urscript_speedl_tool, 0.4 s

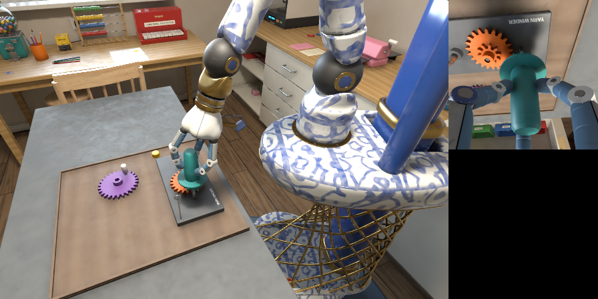R -77 421 467, -30 94 -15, -16 -20 -97, 30, tips 0 -23 146, 21 12 146, -19 11 145. Base. Camera 570, 0 63 78, 100 0 0

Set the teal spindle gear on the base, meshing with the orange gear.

speedl(in_tool([0.012, -0.010, 0.040, 0.00, 0.00, 0.00]), a=5)
rq_move(227)
set_thumb([0.000, 0.000, 0.000])
set_index([0.000, 0.000, 0.000])
set_middle([0.000, 0.000, 0.000])
set_base([0.000, 0.000, 0.000])
